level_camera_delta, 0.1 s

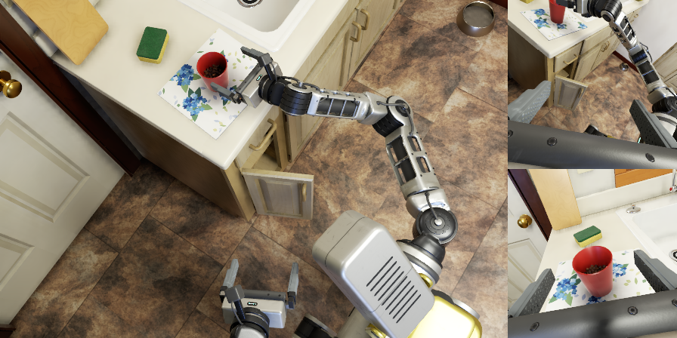R -170 1176 660, -75 30 58, 61 0 79, 110. L -82 1070 155, 14 55 83, 99 -12 -9, 110. Camera 2225, -9 94 32, 100 10 0

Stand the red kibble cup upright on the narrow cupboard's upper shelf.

R499502501499500499500 L500500500
